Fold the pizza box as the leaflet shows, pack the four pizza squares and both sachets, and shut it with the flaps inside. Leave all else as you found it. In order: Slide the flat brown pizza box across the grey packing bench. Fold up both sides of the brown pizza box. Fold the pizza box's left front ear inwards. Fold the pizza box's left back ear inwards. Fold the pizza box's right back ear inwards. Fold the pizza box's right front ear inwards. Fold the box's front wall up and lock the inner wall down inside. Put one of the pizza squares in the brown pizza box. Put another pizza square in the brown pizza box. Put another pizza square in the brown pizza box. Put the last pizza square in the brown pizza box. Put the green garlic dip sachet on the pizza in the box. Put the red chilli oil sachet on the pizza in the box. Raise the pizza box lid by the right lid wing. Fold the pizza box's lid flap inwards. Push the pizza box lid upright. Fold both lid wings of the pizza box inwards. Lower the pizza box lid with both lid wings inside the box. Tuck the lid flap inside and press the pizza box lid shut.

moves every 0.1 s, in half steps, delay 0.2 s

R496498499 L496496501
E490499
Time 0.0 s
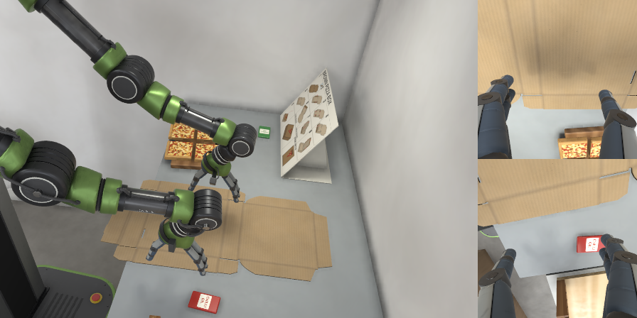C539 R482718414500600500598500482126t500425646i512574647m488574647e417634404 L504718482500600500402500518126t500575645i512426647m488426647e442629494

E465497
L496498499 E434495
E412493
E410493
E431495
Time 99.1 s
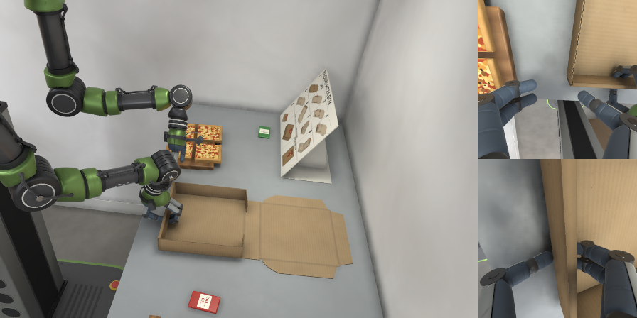C539 R468742469532595498595468494020t500482628i512519631m488519631e399660422 L471718510499600494493494400059t500539637i512463638m488463638e387662520

R500470498500500494500t500494501i500505500m500505500
R498454498499500490500t500495501
R496440500499500486500t500494501i500505500m500505500
R494434500499500484500t500496500
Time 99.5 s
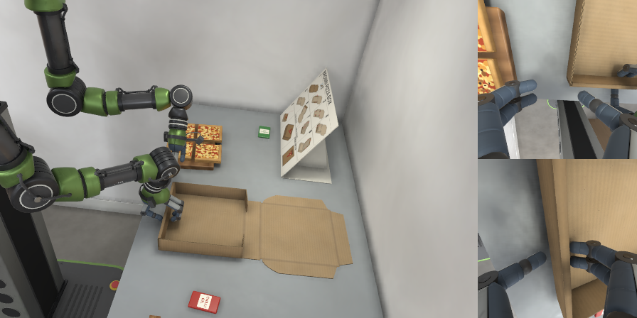C539 R469737469534594498594465494033t500474629i512525631m488525631e397661421 L471718510499600494493494400059t500539637i512463638m488463638e387662520

R494430498499500484500t500495500i500505500m500505500
R494430498499500484500
R496442498499500486500
R496462500
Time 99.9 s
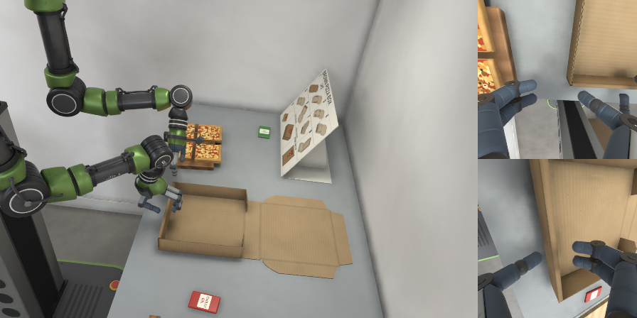C539 R468726469542591497590458495044t500469630i512530631m488530631e392662418 L471718510499600494493494400059t500539637i512463638m488463638e387662520

hold
hold
hold
hold
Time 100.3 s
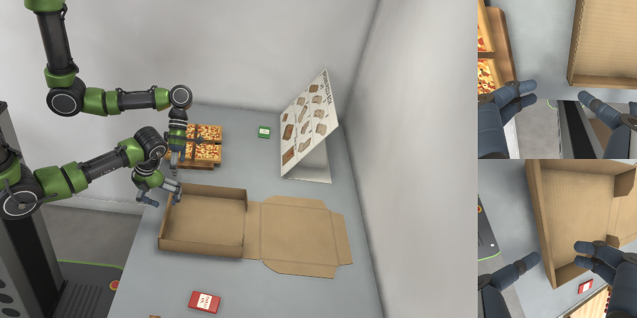C539 R468722470546589497589454495045t500468630i512531631m488531631e390662417 L471718510499600494493494400059t500539637i512463638m488463638e387662520

R479498485 L509500521511514481500t500501502i500499502m500499502
R456496473 L521498545519528463500t500503505i500497505m500497505
R429496457 L528492562529540450500i500497504m500497504
R414494448 L531484568534548446500t500503505i500497505m500497505
R414494448 L529480568536552447500t500502503i500498503m500498503
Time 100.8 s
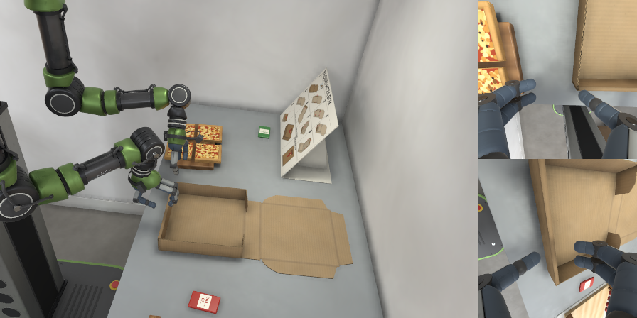C539 R463721466546589497589454495045t500468630i512531631m488531631e385662413 L474718515514599501482504402065t500542641i512460642m488460642e384662520

R425494453 L529478568539554451500t500503504i500497504m500497504
R450496467 L527478566541556455500
L527478566543558459500t500503502i500497502m500497502
L522480565544562463500
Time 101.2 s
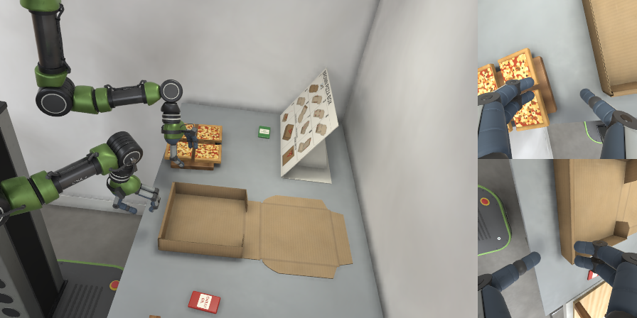C539 R451720459546589497589454495045t500468630i512531631m488531631e375662404 L480715527543590512459531414072t500545645i512456646m488456646e379662518

L518482563544564467500t500503500i500497500m500497500
L514484559544566473500
R498500500 L510486557547568477500t500504500i500496500m500496500
L506488556547570483500i500497500m500497500
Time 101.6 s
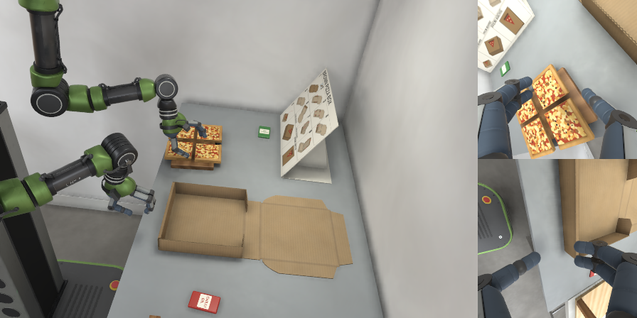C539 R450720458546589497589454495045t500468630i512531631m488531631e374662403 L484712537564576513443558442078t500548646i512453647m488453647e375661516

L504490554547572487500t500504500i500496500m500496500
L500492552548572493500
L498496552548572497500t500504500i500497500m500496500
L494500553548574501500
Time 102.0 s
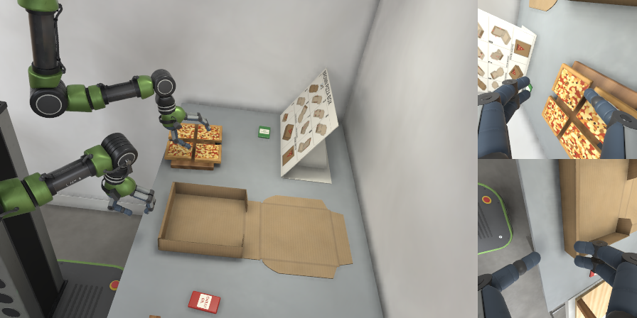C539 R450721458546589497589454495045t500468630i512531631m488531631e374662403 L485710546574568504434573484086t500552646i512449647m488449647e376661515

L490504553549574507500t500504500i500496500m500497500
L486506553547574511500i500497500
L482510553547574517500t500503500i500496500m500497500
L480512556546574523500m500497500
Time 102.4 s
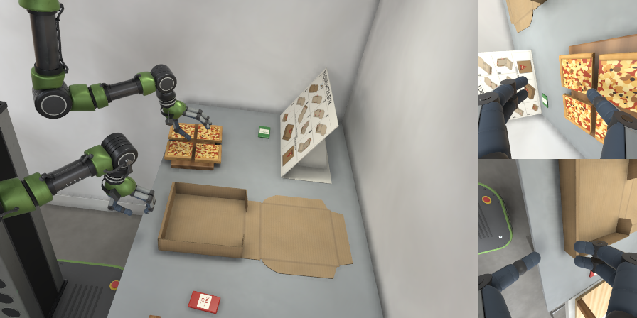C539 R450721458546589497589454495045t500468630i512531631m488531631e374662403 L484710554572569491436570531093t500556646i512446647m488446647e379662515

L476516556546574527500t500503500i500496500m500496500
L472518558544574533500
L468522560543574537500t500504500i500496500m500496500
L464522563541572541500
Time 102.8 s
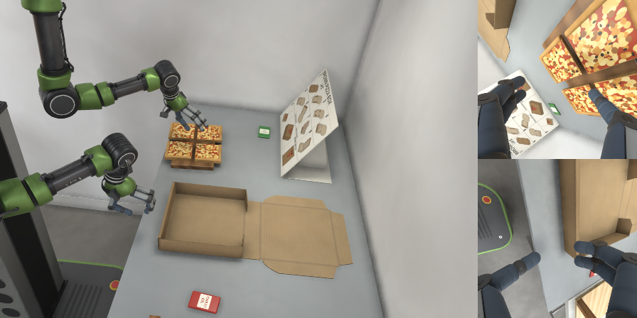C539 R450721458546589497589454495045t500468630i512531631m488531631e374662403 L481713563556581483449549571100t500559646i512442647m488442647e384662517

L462524565541570545500t500504500i500497500m500496500
L461524567539568549500
L459526569538566554500t500502500i500497500m500497500
L464536561533556548500
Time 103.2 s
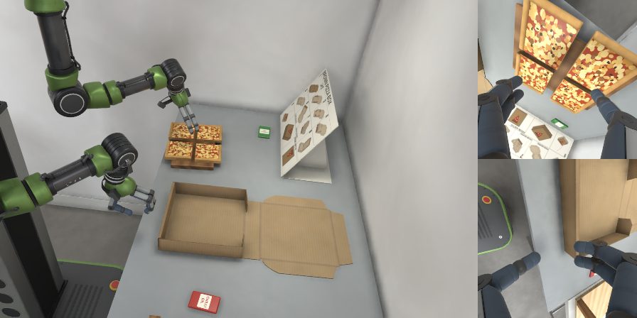C539 R450721458546589497589454495045t500468630i512531631m488531631e374662403 L475718573528595486474521594108t500563646i512439647m488438647e389662520

L469546548525544540500
L480538529516528525500
L487522513509514513500
hold
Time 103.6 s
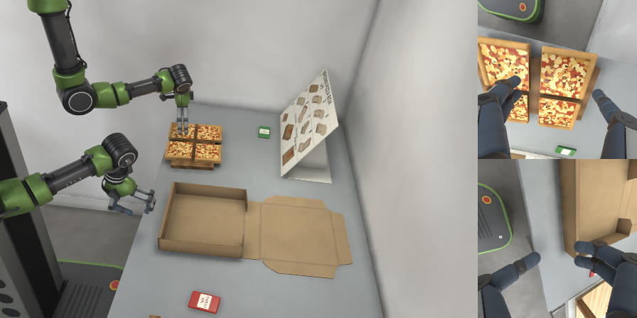C539 R450721458546589497589454495045t500468630i512531631m488531631e374662403 L469724582502600497499503600110t500564646i512437647m488436647e394662523

hold
hold
hold
L500514502502500500500
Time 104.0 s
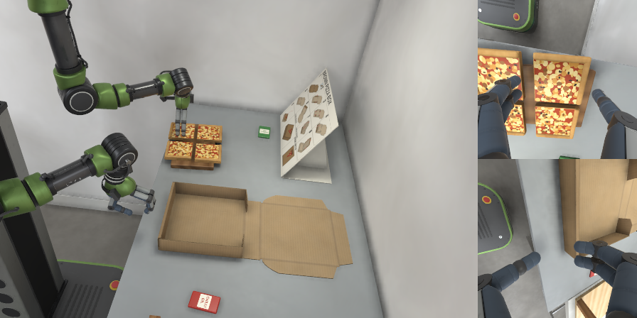C539 R450721458546589497589454495045t500468630i512531631m488531631e374662403 L468725583500600499501501600110t500564646i512437647m488436647e394662523

L500528504504498500500
L500536504
L498534502
L498530500
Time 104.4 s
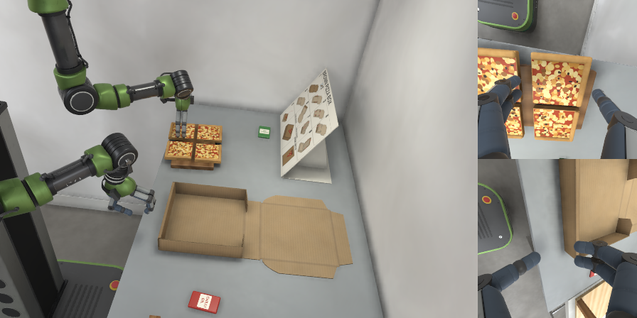C539 R450721458546589497589454495045t500468630i512531631m488531631e374662403 L469729584500600500500500600110t500564646i512437647m488436647e394662523

L498528498
L498520498
hold
hold
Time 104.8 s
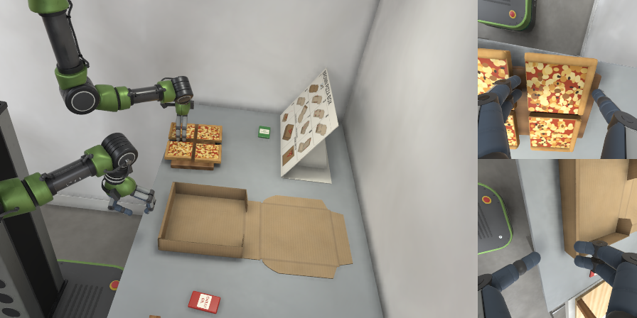C539 R450721458546589497589454495045t500468630i512531631m488531631e374662403 L469734584500600500500500600110t500564646i512437647m488437647e395662524

Lt500497500i500503500m500503500
Lt500489500i500511500m500511500
Li500511500
Li500511500m500511500
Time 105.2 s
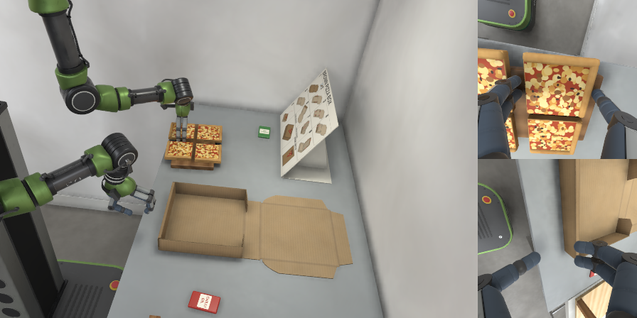C539 R450721458546589497589454495045t500468630i512531631m488531631e374662403 L469734584500600500500500600103t500560646i512440647m488440647e395662524

Lt500501500i500501500m500499500
Lt500496500i500502500m500501500
Lt500495501
Lt500494500i500503500m500503500
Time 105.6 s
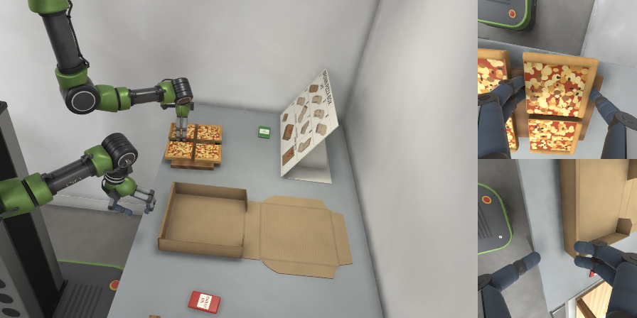C539 R450721458546589497589454495045t500468630i512531631m488531631e374662403 L469734584500600500500500600096t500557646i512444647m488444647e395662524

Li500504500
Li500505500m500504500
Lm500505501
Li500505501
Lt500495501i500506501m500505501
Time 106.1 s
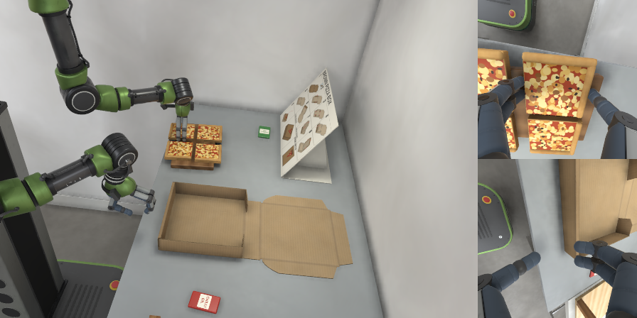C539 R450721458546589497589454495045t500468630i512531631m488531631e374662403 L469734584500600500500500600093t500555645i512445646m488444646e395662524

L498492500
L498480500
L498460500
L498440498
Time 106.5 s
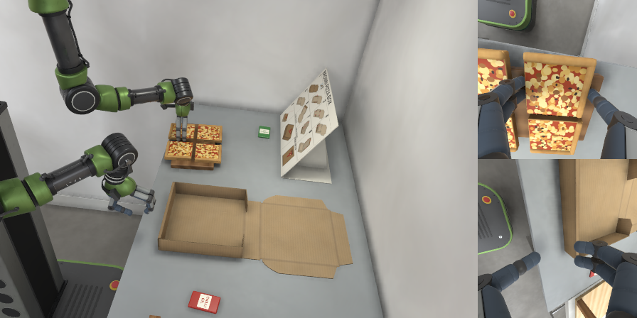C539 R450721458546589497589454495045t500468630i512531631m488531631e374662403 L469734584500600500500500600091t500554646i512446647m488446647e395662524

L503430480500510500500
L510432445500526500500
L518448409500542500500
L524470382500554500500
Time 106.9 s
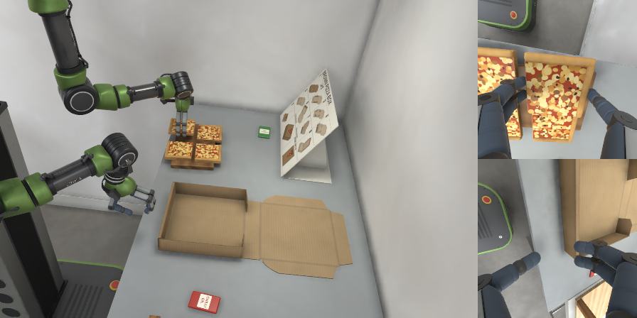C539 R450721458546589497589454495045t500468630i512531631m488531631e374662403 L469725583500600500502500600090t500554646i512447647m488446647e393662522

L527486368500562500500
L529494362498564500500
L531498362498566500500
L531498362498566498500
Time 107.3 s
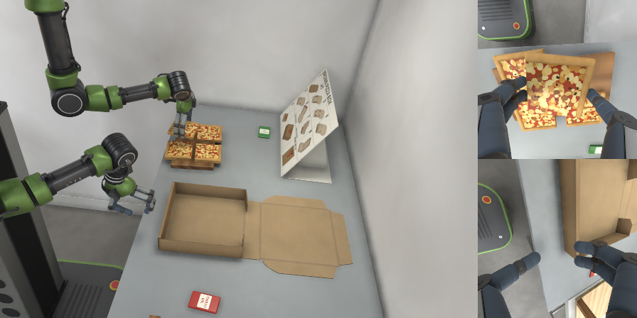C539 R450721458546589497589454495045t500468630i512531631m488531631e374662403 L473720565500600501531499595089t500553646i512447647m488447647e385662519

L530500360498566498500
L530498360498566498500
L528498360498566500500
L528500360498566500500
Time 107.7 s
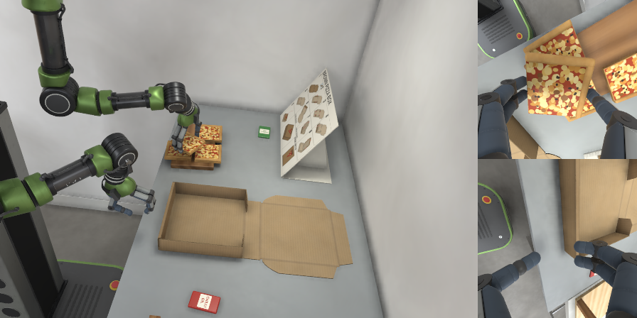C539 R450721458546589497589454495045t500468630i512531631m488531631e374662403 L478720543500600501563499578089t500553646i512447647m488447647e381662520

L528500360498566500500
L530500360498566500500
L530498360498566500500
L530498360498566498500
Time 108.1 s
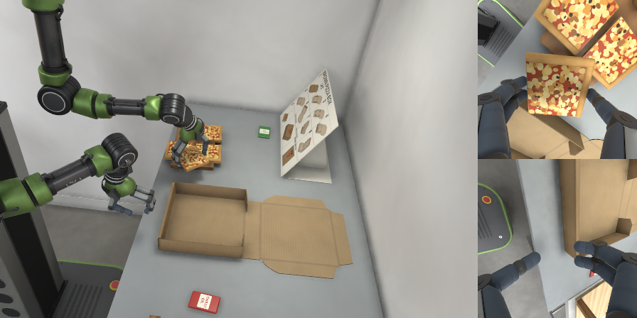C539 R450721458546589497589454495045t500468630i512531631m488531631e374662403 L483720523500600501584500554088t500553646i512447647m488447647e382662521

L530498360498566498500
L531500362496566500500
L526512380496556500500
L518536415498540500500
